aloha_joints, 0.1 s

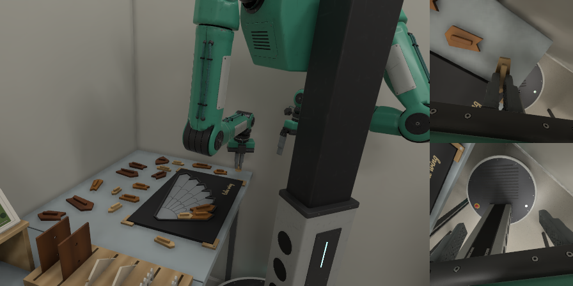R joints -40 3 -18 132 0 -91 9, 177 -133 179, -3 16 -99, 11 -98 -16, 110. L joints -1 6 -47 93 1 -85 28, 342 1 63, 6 -2 -100, -32 -95 0, 7. Torso joints 945. Base. Camera -623 543 561, 86 -38 -34, -38 -92 7
[-0.022, 0.098, -0.814, 1.619, 0.026, -1.477, 0.492, 0.06, -0.706, 0.058, -0.314, 2.308, -0.002, -1.596, 0.159, 1.00, 0.945, 0.000, 0.000, 0.000]

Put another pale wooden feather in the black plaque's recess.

[-0.155, 0.133, -0.721, 1.730, -0.048, -1.476, 0.692, 0.04, -0.707, 0.058, -0.314, 2.308, -0.003, -1.595, 0.159, 1.00, 0.945, 0.000, 0.000, 0.000]
